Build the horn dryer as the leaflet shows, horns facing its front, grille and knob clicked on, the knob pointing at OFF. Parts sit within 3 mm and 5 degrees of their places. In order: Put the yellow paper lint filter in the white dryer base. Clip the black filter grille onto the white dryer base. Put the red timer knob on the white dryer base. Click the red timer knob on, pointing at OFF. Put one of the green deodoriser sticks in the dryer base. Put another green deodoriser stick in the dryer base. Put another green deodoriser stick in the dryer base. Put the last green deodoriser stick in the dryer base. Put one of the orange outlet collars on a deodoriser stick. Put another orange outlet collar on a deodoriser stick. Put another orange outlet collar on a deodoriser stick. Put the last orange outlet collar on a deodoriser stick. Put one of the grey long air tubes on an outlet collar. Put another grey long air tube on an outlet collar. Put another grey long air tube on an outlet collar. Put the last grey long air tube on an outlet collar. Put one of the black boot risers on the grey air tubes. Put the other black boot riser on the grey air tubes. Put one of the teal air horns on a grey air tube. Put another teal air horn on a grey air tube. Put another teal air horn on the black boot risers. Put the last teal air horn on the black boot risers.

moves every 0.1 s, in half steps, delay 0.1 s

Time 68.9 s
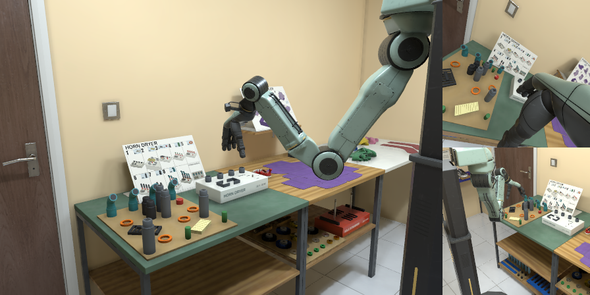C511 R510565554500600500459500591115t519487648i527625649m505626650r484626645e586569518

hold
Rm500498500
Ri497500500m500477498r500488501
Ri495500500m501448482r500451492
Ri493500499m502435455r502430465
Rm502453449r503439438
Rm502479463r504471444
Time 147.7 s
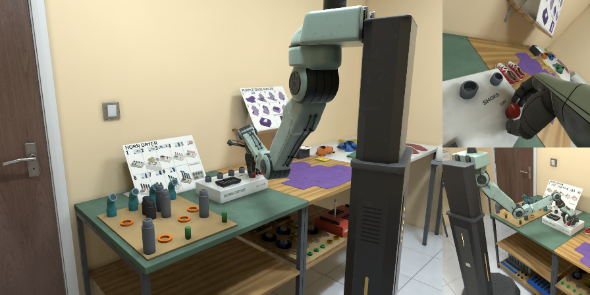C511 R539620668500600500546500589043t519525648i531587650m508587650r487549576e550582558

hold
R500488500i500501500m500501500
R499474498t500499500
R495456491
R490444480t500501500i500498500m500498500
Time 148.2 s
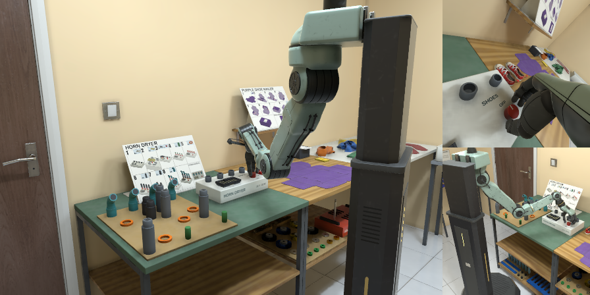C511 R538617667500600500546500589043t519525649i531588650m508587650r487549579e550581558

R478450460500492497500t500505500i500495500m500495500
R467466438499482496500
R458484422500478494500t500504500i500496500m500496500
R452494412500478494500t501507499i500496499m500497499r500500499
R449498406498478494500t500499500i500499500m500499500r500500501
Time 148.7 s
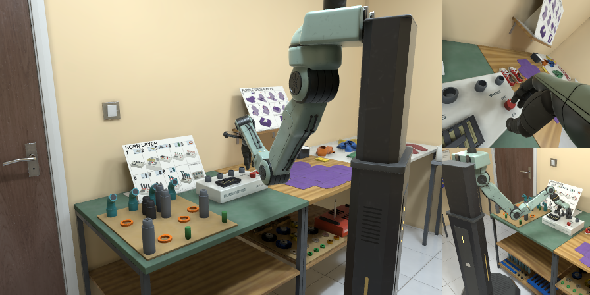C511 R530607652503600502534497594033t519530648i531582650m508582650r487549579e548589546

R449498406498476494500t500502500i500498500m500498500r500500501
R449498406498476494500t500498501i500501501m500501501
R449498406498478494500
R449498406499478496500t500499500i500501500
R449498406499478496500
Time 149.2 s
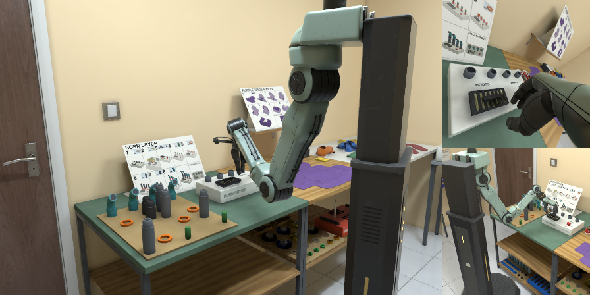C511 R518606629508600503515496599031t520531649i531581650m508582650r487549580e547596532

R449498406498476494500
R451500405498476494500
R451500405498478494500
R449498406498478494500
R449496406499478496500
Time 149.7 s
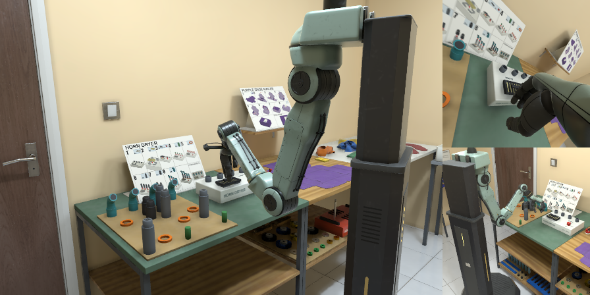C511 R503605600513599506491495599032t520530649i531582650m508582650r487549580e548601514

R448498404499478496500
R449498406498476494500
R449498406498476494500
R449498406498478494500
R449498406498478494500
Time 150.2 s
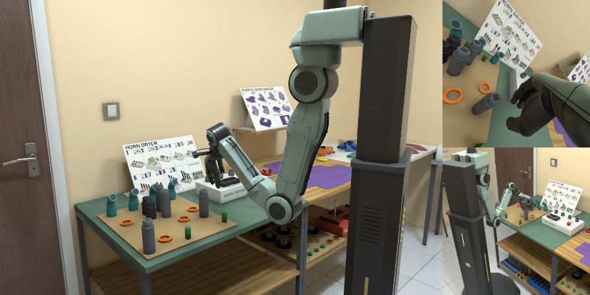C511 R490604574517598510469496595032t520530649i531582650m508582650r487549580e549603505

R449498406499476496500
R451498405497476497500
R451498405498478494500
R449498406498478494500
R449500409498478494500
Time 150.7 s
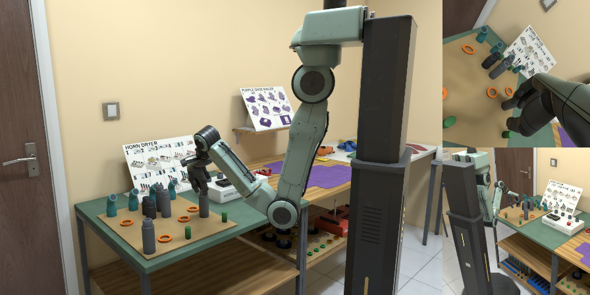C511 R478603551519597514452497587032t520530649i531582650m508582650r487549580e548603500

R455506415499478496500
R465522433497482497500
R476542455497488497500
R486564475
R495574491
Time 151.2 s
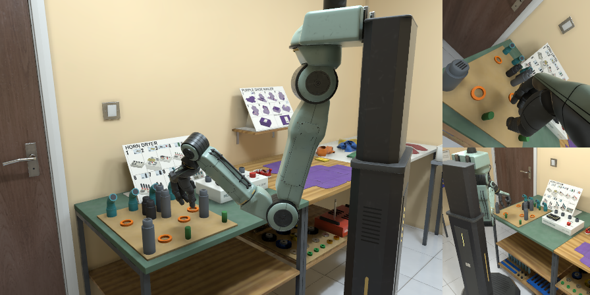C511 R467608531521596517437500578032t520530649i531582650m508582650r487549580e546603496

R500564497
R502546499
R500530500
R500522500
R500512500
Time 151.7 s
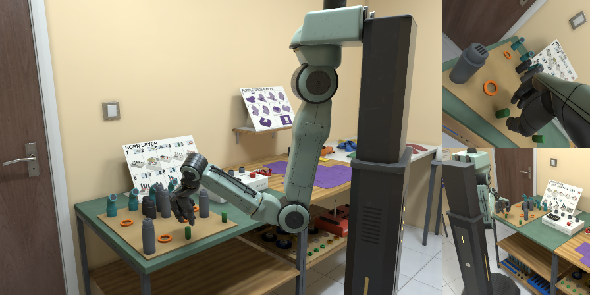C511 R466623529521596516437500578032t520530649i531582650m508582650r487549580e554604495

hold
hold
R501504502
R501512502498500501500
R501520502
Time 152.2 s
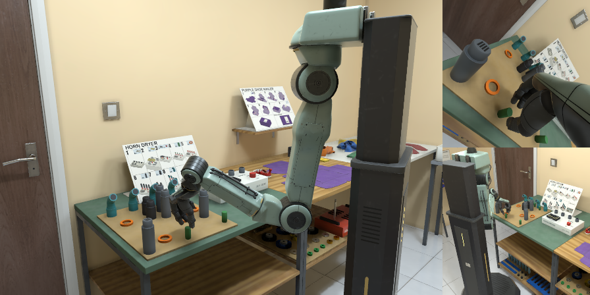C511 R467625529520597516437500578032t520530649i531582650m508582650r487549580e555604495

R501526502t500502500i500498500m500498500
R503524500t500505500i500495500m500494500
R500514500t500508500i500491500m500491500
R500506500t500510500i500490500m500489500
Rt500509500i500495500m500494500
